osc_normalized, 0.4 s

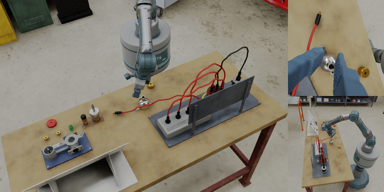R 462 -359 137, -31 -9 -95, -70 70 16, 25. Base. Camera 1378 -853 1212, -59 34 -73, 56 83 -6

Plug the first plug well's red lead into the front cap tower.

[-0.064, -0.517, -0.227, -0.133, 0.383, 0.246, 0.45, 0.000, 0.000, 0.000]
